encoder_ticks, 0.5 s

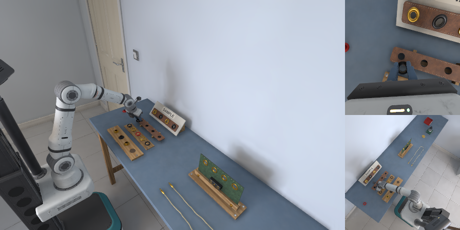R joints -8 16 109 12 31 157, 617 102 62, 40 16 -90, 38 -93 0, 21. Torso joints 318. Base. Camera 80 -942 883, 53 64 -56, 78 -63 2
1956,2228,3285,2180,2399,3838,21,318,0,0,2048

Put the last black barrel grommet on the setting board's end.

2065,2092,3467,2187,2358,3833,0,318,0,0,2048
